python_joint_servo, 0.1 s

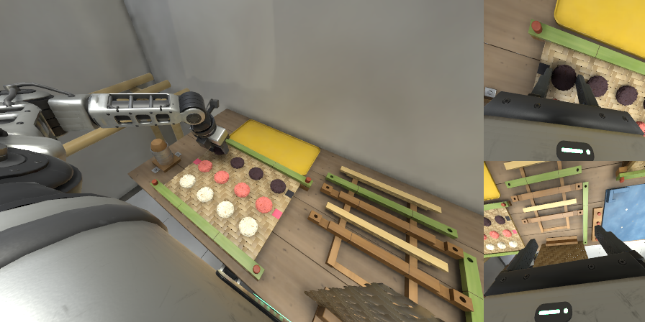R joints -24 133 42 104 -50 90 -141, 383 -265 1097, 0 0 -100, 0 -100 0, 110. L joints 51 76 -66 119 60 -67 46, 426 329 818, 37 0 -93, 0 -100 0, 46. Torso joints 352. Base. Head 31 49. Camera 107 41 1223, 57 34 -75, 52 -85 0
right.servo_j([-0.410, 2.316, 0.734, 1.822, -0.876, 1.566, -2.468])
right.gripper.move(0.110)
left.servo_j([0.898, 1.324, -1.156, 2.076, 1.050, -1.161, 0.807])
left.gripper.move(0.046)
torso.move(0.352)
base.move(0.000, 0.000, 0.000)
head.move(0.546, 0.847)

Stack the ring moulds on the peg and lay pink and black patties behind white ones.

left.servo_j([0.887, 1.316, -1.162, 2.067, 1.036, -1.151, 0.811])
left.gripper.move(0.045)
head.move(0.544, 0.846)
